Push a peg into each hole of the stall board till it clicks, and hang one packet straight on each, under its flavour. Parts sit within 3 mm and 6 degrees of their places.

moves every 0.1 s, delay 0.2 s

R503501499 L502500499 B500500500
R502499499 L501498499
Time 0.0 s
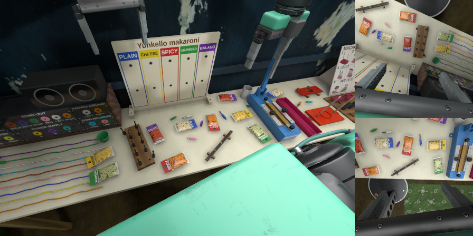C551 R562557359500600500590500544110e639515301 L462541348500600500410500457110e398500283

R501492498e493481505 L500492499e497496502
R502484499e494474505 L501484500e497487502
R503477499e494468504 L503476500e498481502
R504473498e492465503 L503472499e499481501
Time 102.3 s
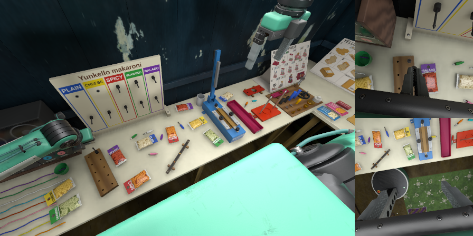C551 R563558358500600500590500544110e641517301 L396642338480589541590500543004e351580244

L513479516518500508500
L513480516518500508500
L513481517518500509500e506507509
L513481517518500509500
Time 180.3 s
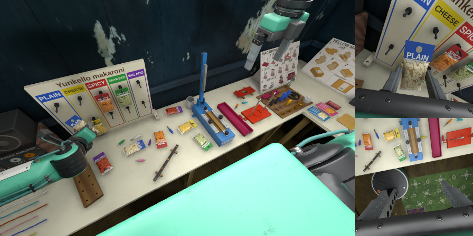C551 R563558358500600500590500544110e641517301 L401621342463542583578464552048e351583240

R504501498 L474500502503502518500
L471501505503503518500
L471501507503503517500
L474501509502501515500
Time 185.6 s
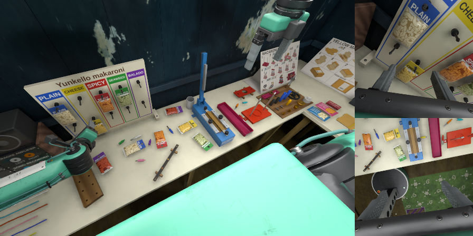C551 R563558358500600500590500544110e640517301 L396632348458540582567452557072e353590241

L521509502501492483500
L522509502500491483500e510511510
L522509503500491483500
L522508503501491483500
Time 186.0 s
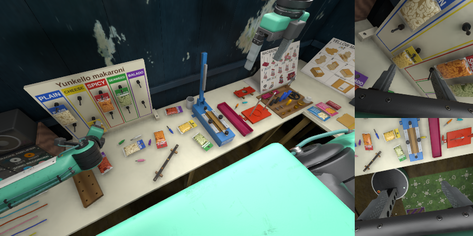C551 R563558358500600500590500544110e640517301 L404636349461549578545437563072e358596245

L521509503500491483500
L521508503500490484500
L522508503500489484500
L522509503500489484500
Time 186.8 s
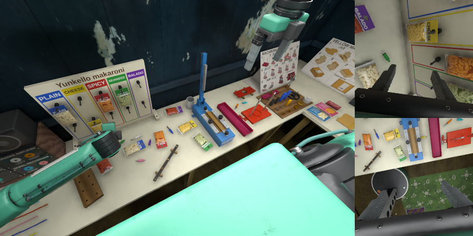C551 R563559358500600500590500544110e640517301 L421643352467566567491427568072e370610254

L522509504499488486500
L521508504499487486500e517512508
L521509504499486486500
L521509504499486487500
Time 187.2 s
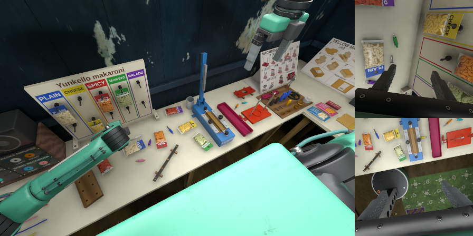C551 R563559358500600500590500544110e640517301 L429647354471574560464433565072e379616258

L521509504499486487500
L522510504498486487500
L521510504498486488500
L521510504498486488500
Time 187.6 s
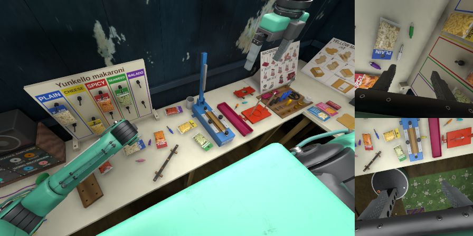C551 R563558358500600500590500544110e640517301 L437650356475581553439444556072e388622261

L521510504498485488500
L521511504497485489500
L521511504497485489500
L521511504497484489500
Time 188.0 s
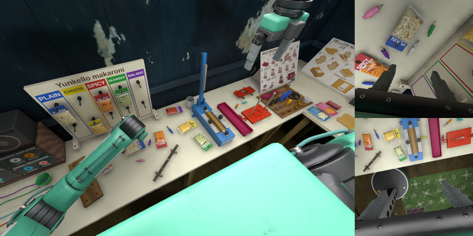C551 R563558358500600500590500544110e640517301 L445654358479586546421457544072e399628264

L521512504497484490500
L521512504497484490500
L521512504497484491500
L521512505496484491500
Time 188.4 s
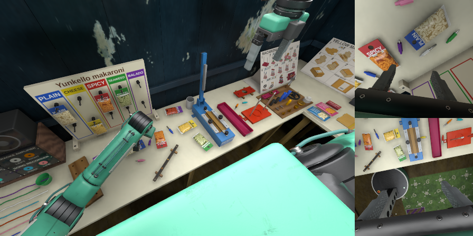C551 R563558358500600500590500544110e640517301 L454660360484592537406474523072e411632266

L521513504496483491500
L521514504496483492500
L521514504496483492500
L521514504495484492500
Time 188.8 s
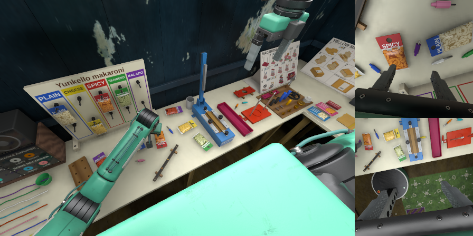C551 R563558358500600500590500544110e640517301 L462665362489595528401488500072e423634268

L519513503495485493500e519496508
L516511503496487495500
L511508502498491497500
L508506501499494498500
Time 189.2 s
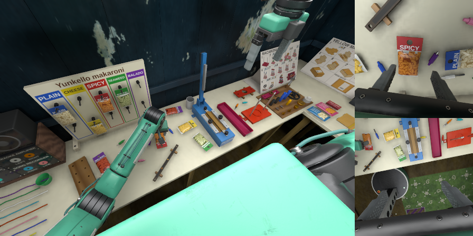C551 R563558358500600500590500544110e640517301 L470671364494598519402498478072e434634271

L504503500
hold
hold
hold
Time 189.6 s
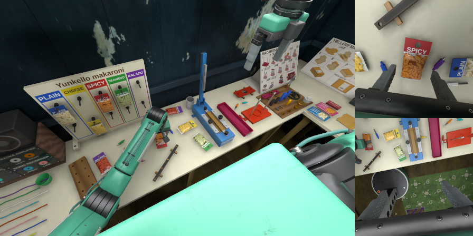C551 R562558358500600500590500544110e640517301 L473673364495598517404500471072e438634272

hold
hold
hold
L500501500
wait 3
L501504500
L501508501500500500497
L501514503
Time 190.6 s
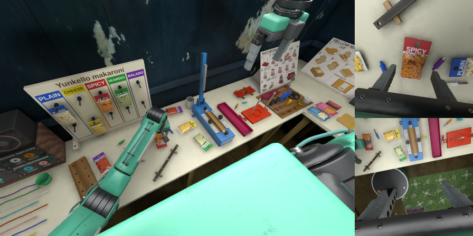C551 R563558358500600500590500544110e640517301 L472673365495598517404500471072e438634272

L501518504500500500497
L501520503
L500518502500500500497
L500513501
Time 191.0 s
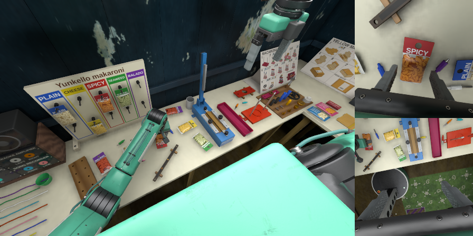C551 R563558358500600500590500544110e640517301 L472678366495598517404500471067e439634272

L501508501500500500497
hold
hold
hold
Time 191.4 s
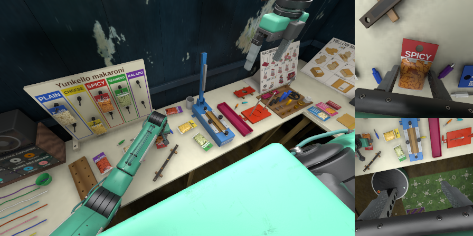C551 R563558358500600500590500544110e640517301 L472684367495598517404500471061e439634272

L500501499500501500497
L500501499500501500496
hold
L501501499500500500497
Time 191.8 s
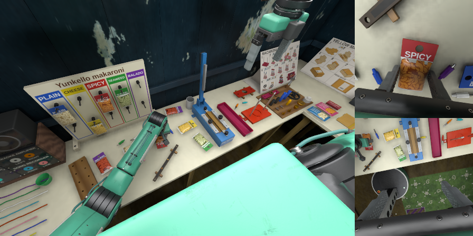C551 R563558358500600500590500544110e640517301 L472684367495599517404500471058e439634272

hold
hold
L501501500500499501497
hold
